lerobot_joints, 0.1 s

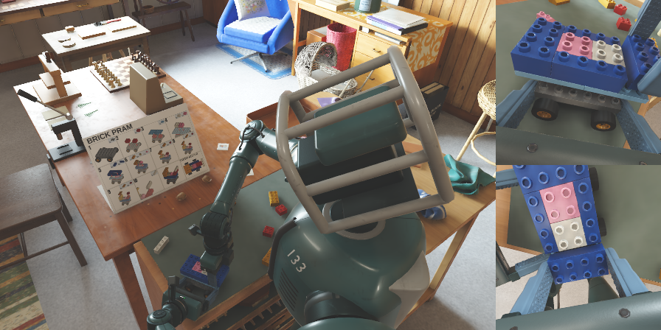R joints 62 56 -98 125 -122 75 -85, 309 -204 97, 0 0 -100, -35 -94 0, 63. L joints 43 -3 -81 46 122 -50 80, 369 -192 39, -31 -85 -44, -94 34 1, 95. Torso joints 460. Base. Camera 169 450 1055, 6 -77 -64, -100 -7 -1
{"right_j1.pos": 61.9, "right_j2.pos": 56.2, "right_j3.pos": -97.6, "right_j4.pos": 125.0, "right_j5.pos": -121.6, "right_j6.pos": 74.8, "right_j7.pos": -85.3, "right_grip.pos": 57, "left_j1.pos": 43.3, "left_j2.pos": -3.1, "left_j3.pos": -80.8, "left_j4.pos": 45.6, "left_j5.pos": 122.4, "left_j6.pos": -50.5, "left_j7.pos": 80.1, "left_grip.pos": 86, "t1.pos": 460.2, "forward.pos": 0.0, "left.pos": 0.0, "turn_left.pos": 0.0}

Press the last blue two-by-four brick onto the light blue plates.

{"right_j1.pos": 61.8, "right_j2.pos": 56.0, "right_j3.pos": -97.5, "right_j4.pos": 124.0, "right_j5.pos": -121.4, "right_j6.pos": 74.3, "right_j7.pos": -86.0, "right_grip.pos": 49, "left_j1.pos": 43.2, "left_j2.pos": -3.2, "left_j3.pos": -81.0, "left_j4.pos": 45.2, "left_j5.pos": 122.1, "left_j6.pos": -50.3, "left_j7.pos": 80.2, "left_grip.pos": 75, "t1.pos": 459.9, "forward.pos": 0.0, "left.pos": 0.0, "turn_left.pos": 0.0}
